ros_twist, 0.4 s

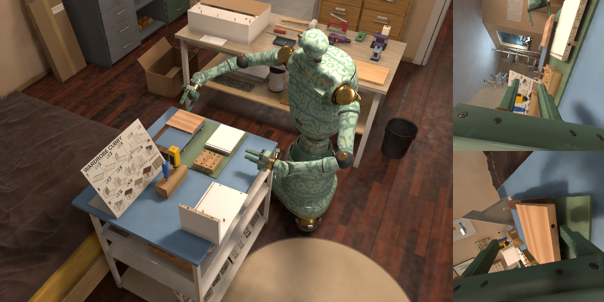R 652 -476 94, 77 46 -44, -38 -23 -90, 110. L 574 86 121, 49 -87 3, 5 -1 -100, 34. Base. Camera 1448 1301 1562, -38 -62 -69, -85 52 0

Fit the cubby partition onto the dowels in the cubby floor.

right_twist: {linear: {x: 0.040, y: 0.024, z: -0.018}, angular: {x: 0.02, y: -0.05, z: 0.00}}
right_gripper: {position: 0.110}
left_twist: {linear: {x: 0.000, y: 0.000, z: 0.000}, angular: {x: 0.00, y: 0.00, z: 0.00}}
left_gripper: {position: 0.034}
cmd_vel: {linear: {x: 0.000, y: 0.000}, angular: {z: 0.000}}
